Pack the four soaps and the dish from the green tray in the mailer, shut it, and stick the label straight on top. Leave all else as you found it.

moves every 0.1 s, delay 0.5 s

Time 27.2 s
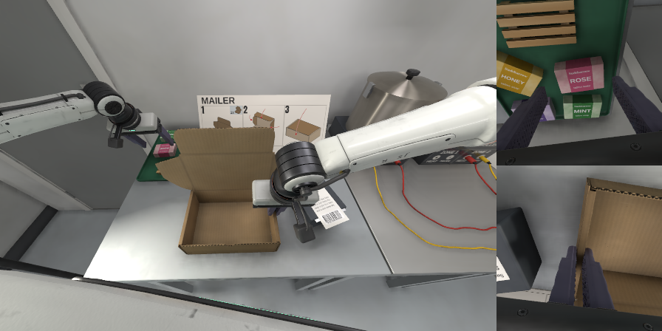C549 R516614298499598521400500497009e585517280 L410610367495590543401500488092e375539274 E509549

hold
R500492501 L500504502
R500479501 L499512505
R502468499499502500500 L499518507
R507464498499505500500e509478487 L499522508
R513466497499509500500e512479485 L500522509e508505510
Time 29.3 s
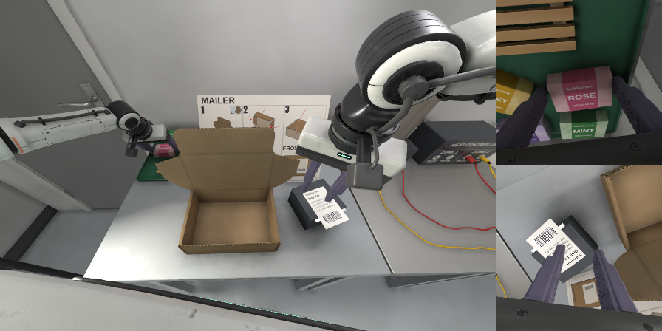C549 R536582294507599512412500548040e602501262 L410626374495590543401500488092e380543280 E509549

L500500500500500500500
L500500500
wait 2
L501494499500500500492
L501484496
L499475490500502500500
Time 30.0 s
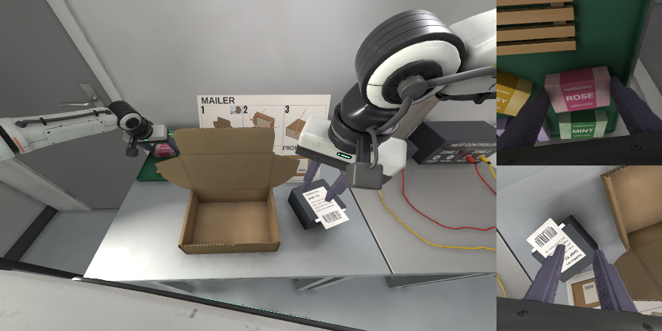C549 R536582294507599512412500548040e602501263 L410625374494590543401500488081e380543281 E509549

L498472480500506500500
L495475470500511500500
L493482461500515500500
L492487457500517499500
L492489457499518499500
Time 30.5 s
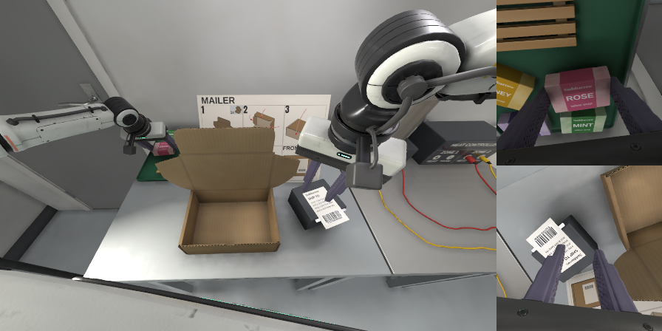C549 R536582294507599512412500548040e602501262 L410619371495590543401500489081e378541278 E509549

L492490457499518500500
L493491457499518500500
L493492457499518500500
L494493457499519500500
L496493457499519500500e497502458
